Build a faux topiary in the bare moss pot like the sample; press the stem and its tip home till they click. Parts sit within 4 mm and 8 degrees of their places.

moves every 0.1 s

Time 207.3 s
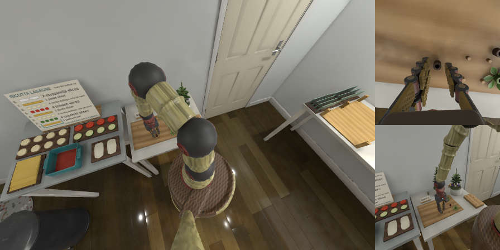C560 R437729365500600500587500549028e470567329

R501509499
R501504499
hold
hold
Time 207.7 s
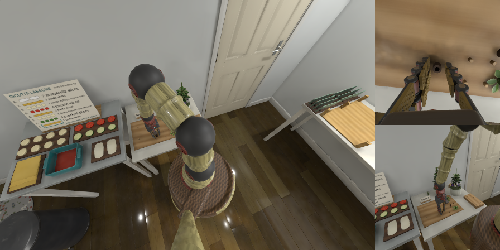C560 R437732365500600500587500549028e469569330

hold
R500499500
hold
hold
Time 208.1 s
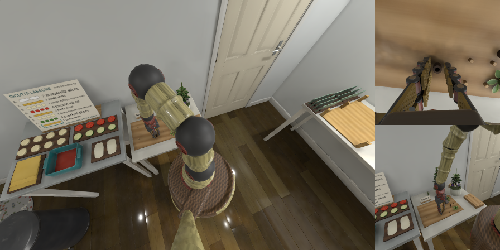C560 R437732365500600500587500549024e469569330

R501498499500500500488
hold
hold
R501499500
hold
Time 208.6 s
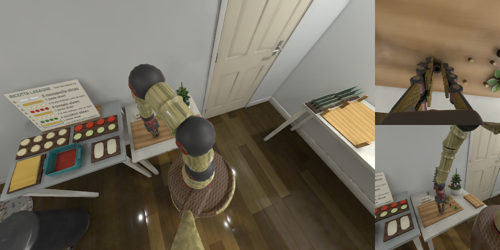C560 R437732365500600500587500549015e469569330

R501499500500500500496
hold
hold
R501495499
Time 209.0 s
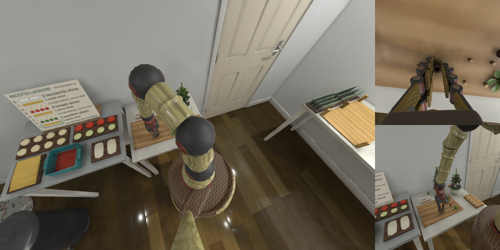C560 R437732365500600500587500549015e469569330

R501489500
R502480502
R505473506
R510466513
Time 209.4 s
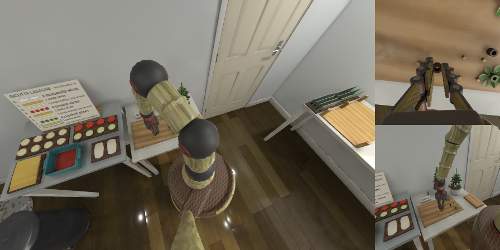C560 R439723367500600500587500549015e473564328

R515461521
R519459526500501500500
R521459529
R522460531500501499500
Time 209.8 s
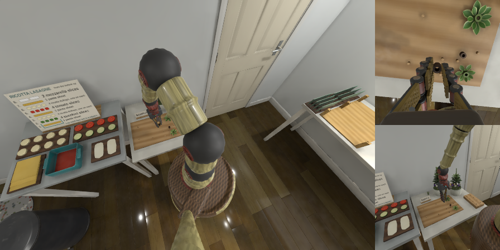C560 R446706378499600500587501548015e483555325

R522460532500501499500
R522461532500502499500
R522461533500502499500
R523461533500502499500
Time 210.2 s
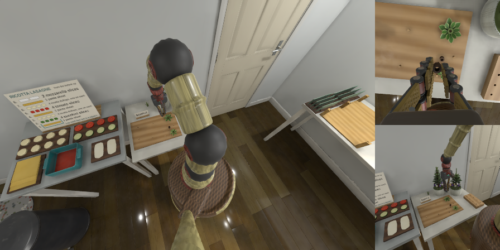C560 R455690393499600500589501546015e491550325

R523462533
R523463533501502499500
R523463533
R523463533500502499500
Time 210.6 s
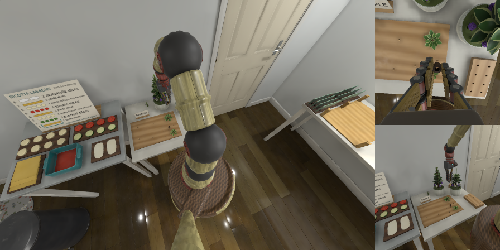C560 R465674407500600500590500544015e496546326

R523463533500502500500
R523464534
R524465533501501499500
R524466534501501499500
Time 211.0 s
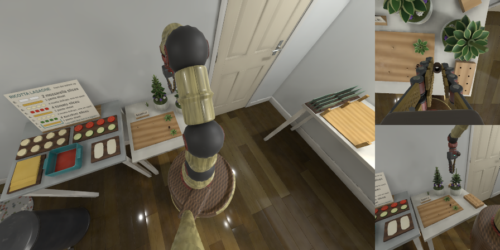C560 R475659422500600500591500542015e500545330

R523467533
R521473530500501500500
R519480526
R515490520
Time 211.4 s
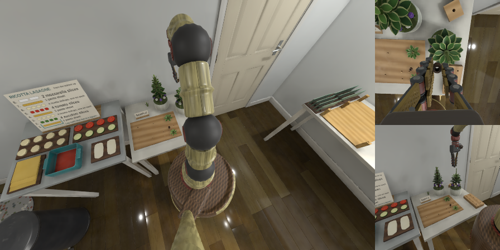C560 R484649435500600499591501541015e503547337

R511497513
R505502506
R502502501
hold
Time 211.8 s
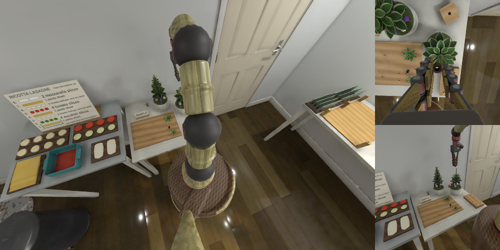C560 R486650438500600499591500541015e503549340

hold
hold
R500499499
hold
R499499498
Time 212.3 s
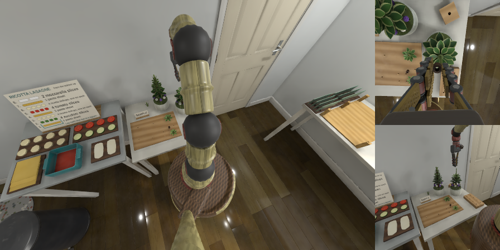C560 R486651438500600500591500541015e503549340

hold
Re500508500
Re500509500
hold
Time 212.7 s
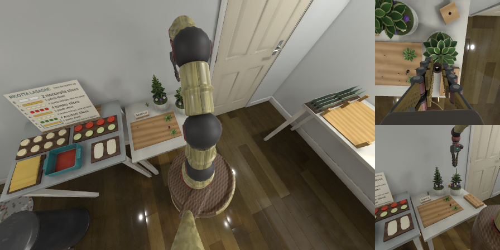C560 R486651438500600500591500541015e503550339

R501498498
R505498497
R508499497
R508503496
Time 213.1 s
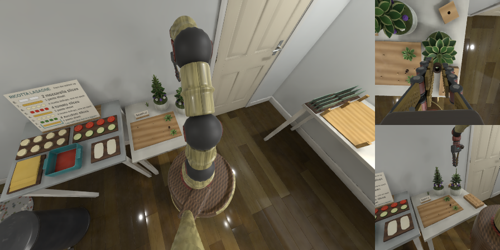C560 R487651438500600500591500541015e504550339

R506507496
R503508497
R501508499
R500512499
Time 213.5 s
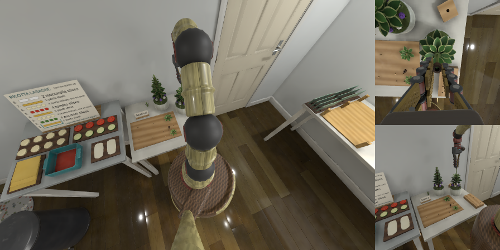C560 R489656437500600499591500541015e504551340

R500517499
R500525498
R501531498
R500530499
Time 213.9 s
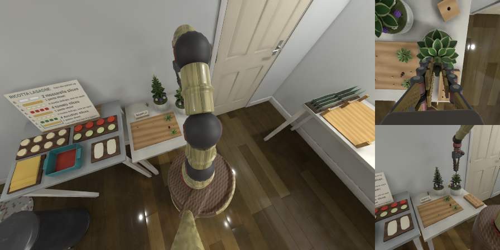C560 R489666437500600499591500541015e504554343

R500523499
R500513498
R500506499
R501501499
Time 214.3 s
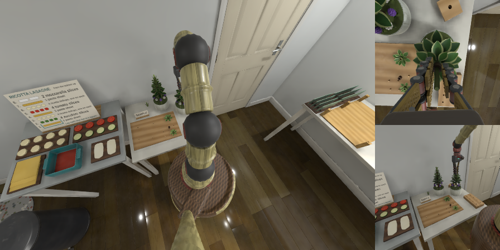C560 R489674437500600499591500541015e503556345

hold
hold
R500499499501500500510
hold
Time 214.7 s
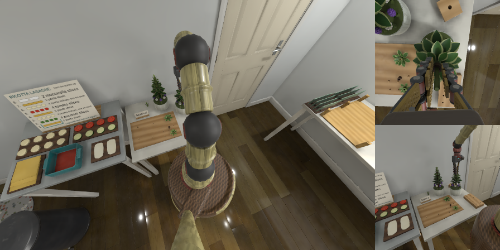C560 R489674437500600500591500541015e504556345

hold
hold
hold
hold
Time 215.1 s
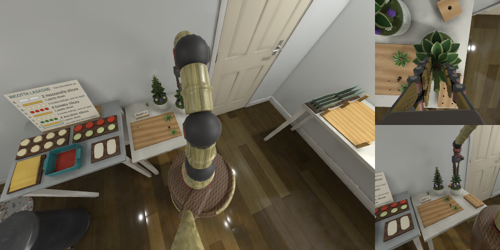C560 R489674437500600500591500541025e504557345

hold
hold
hold
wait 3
R501497498
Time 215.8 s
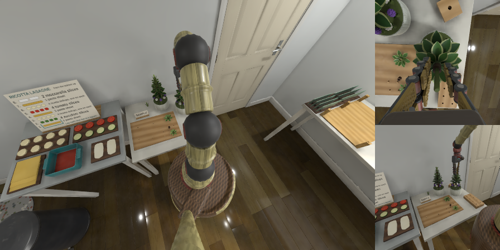C560 R489674437500600500591500541025e504556345

hold
hold
hold
R500494498
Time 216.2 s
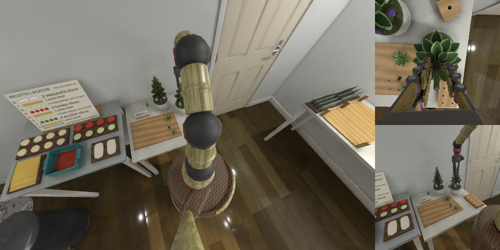C560 R489674437500600500591500541025e504556344

R500488498
R500479498
R500471498
R500467499
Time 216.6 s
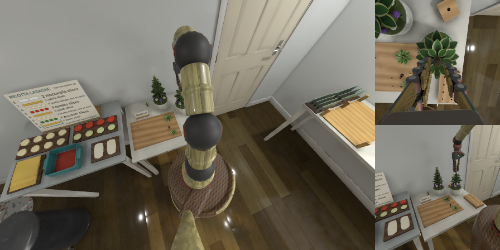C560 R489664437500600501591500541025e504553342

R501469498499500500540
R501476496499500500540
R500486494500500500540
R500499487500499500540
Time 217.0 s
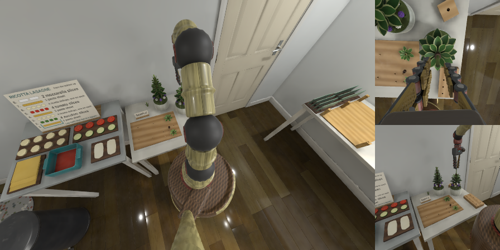C560 R489657435500600500591500541025e504550338

R500508480500499500540
R501518472500498500540
R501526468500497500538
R500533464500497500500
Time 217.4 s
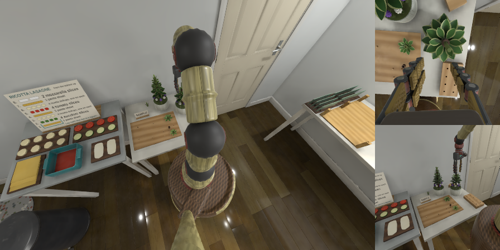C560 R489666424500600500590500545055e505548333

R498537463500496500500
R494540465500495500500
R489543470500495500500
R482544477500495500500
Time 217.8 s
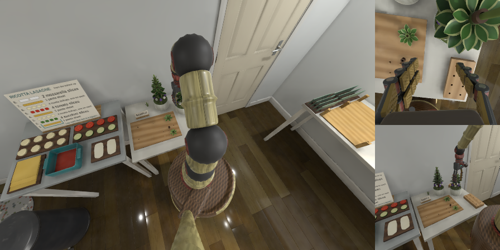C560 R485685411500600500586500551072e503550330

R477544483500495500500
R471543491500495500500
R467541497500496500500
R465539501500496501500
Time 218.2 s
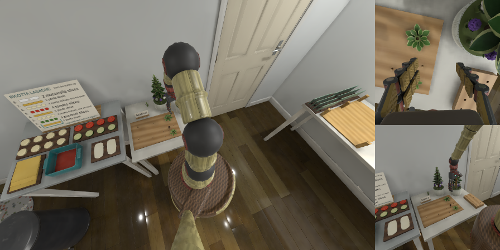C560 R472704408501600500583499556072e496558337

R465538503501497501500
R469536504501498501500
R473532504501498501500
R480525503
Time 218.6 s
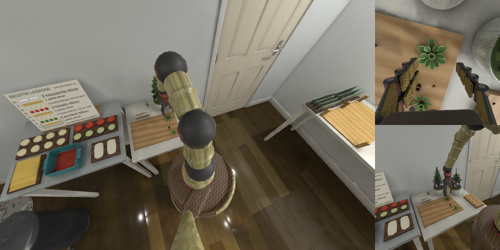C560 R460720409501600500581499559072e487569346

R488519502
R494511500
R498506499
hold
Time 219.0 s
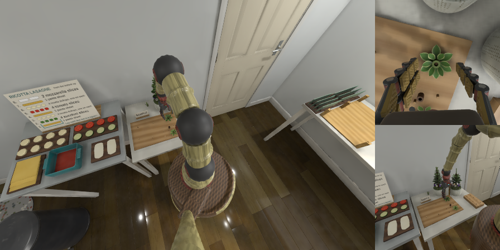C560 R457726410500600500581500559072e484574349

hold
hold
R500501499500503500500
R500505499499505500500
